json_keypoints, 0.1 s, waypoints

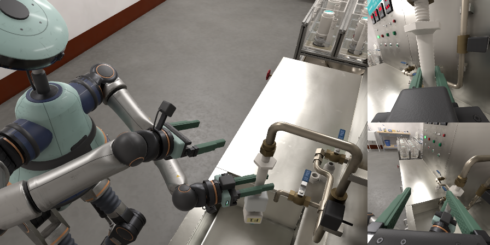R 537 49 609, 35 87 -36, 93 -38 0, 80. L 694 113 448, 75 67 0, 67 -75 0, 25. Camera 766 -509 1150, -36 68 -65, 88 47 1
{"right": {"points": [495.2, -55.2, 651.4, 491.0, 67.5, 608.8, 583.6, 30.0, 608.8]}, "left": {"points": [604.6, 32.8, 448.0, 709.1, 95.9, 447.8, 679.0, 129.6, 447.7]}}

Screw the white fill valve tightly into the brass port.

{"right": {"points": [494.8, -54.7, 651.6, 490.3, 67.8, 608.3, 583.1, 30.6, 609.0]}, "left": {"points": [602.8, 35.1, 447.9, 713.1, 90.6, 447.8, 675.5, 135.0, 447.6]}}
